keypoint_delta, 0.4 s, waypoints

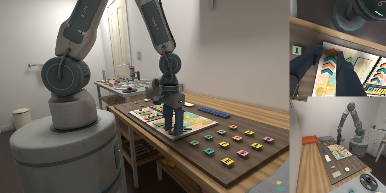R 77 273 599, -4 100 7, -47 -8 88, 43. Camera 319, -2 23 97, 100 7 0

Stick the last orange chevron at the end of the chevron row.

R499512479500500500500500500
